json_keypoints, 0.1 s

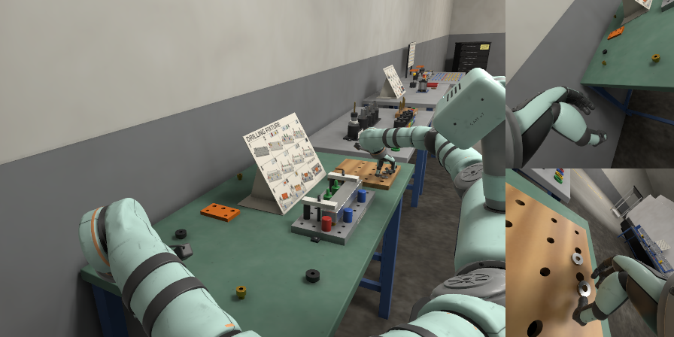R 409 -744 27, 0 0 -100, -61 -79 0, 24, tips 13 14 90, 14 65 91, 5 37 63. L 571 397 193, 0 0 -100, -86 50 0, 40, tips 13 -13 105, 20 -66 105, 6 -66 105. Base. Camera 149 703 589, 49 -80 -34, -86 -51 -4
{"right": {"points": [408.9, -743.9, 147.5, 422.2, -726.7, 27.4, 395.3, -761.4, 27.5], "thumb": [13.3, 14.2, 90.2], "index": [13.6, 64.6, 91.1], "middle": [5.2, 36.7, 62.8]}, "left": {"points": [570.4, 396.7, 313.4, 544.8, 411.7, 193.3, 597.0, 381.4, 193.6], "thumb": [13.0, -13.0, 104.6], "index": [20.1, -65.8, 105.2], "middle": [5.7, -66.1, 105.2]}, "base": [0.0, 0.0, 0.000]}

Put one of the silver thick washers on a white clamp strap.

{"right": {"points": [409.2, -744.1, 139.7, 422.6, -726.9, 19.6, 395.6, -761.6, 19.7], "thumb": [13.2, 14.0, 90.2], "index": [13.6, 64.8, 91.1], "middle": [5.2, 36.7, 62.9]}, "left": {"points": [570.6, 396.9, 313.3, 545.0, 411.7, 193.2, 597.3, 381.3, 193.5], "thumb": [13.1, -12.5, 104.9], "index": [20.1, -66.3, 105.4], "middle": [5.7, -66.2, 105.2]}}
